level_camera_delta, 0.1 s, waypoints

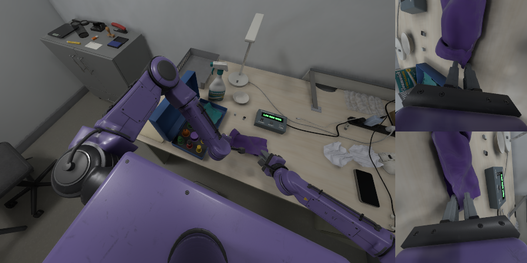R 342 666 218, -2 65 76, 30 -72 63, 17. L 158 667 293, 34 79 51, -34 61 -71, 17. Base. Head 25 62. Camera 697, 0 88 47, 100 0 0

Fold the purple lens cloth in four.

R499494479499500500500 L492493485499500501500 B500500500 E499500
